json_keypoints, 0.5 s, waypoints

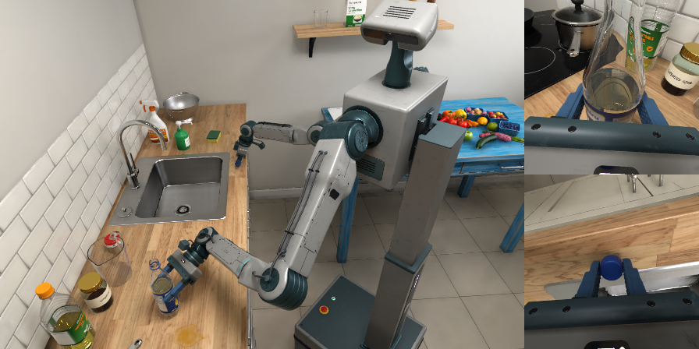R 781 23 33, 27 21 -94, -61 79 0, 30. L 362 743 121, 7 93 -35, 100 -8 1, 65. Camera -320 962 1008, 57 -57 -59, -73 -68 -5
{"right": {"points": [748.1, -2.1, 145.4, 796.2, 2.6, 32.7, 765.4, 42.4, 32.5]}, "left": {"points": [353.3, 631.3, 163.2, 404.8, 740.0, 121.1, 319.6, 746.4, 120.2]}}

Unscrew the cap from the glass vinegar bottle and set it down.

{"right": {"points": [747.8, -3.5, 131.7, 786.6, 13.4, 19.0, 774.4, 29.2, 18.9]}, "left": {"points": [345.8, 655.1, 142.7, 382.4, 768.1, 101.3, 307.1, 767.3, 101.1]}}
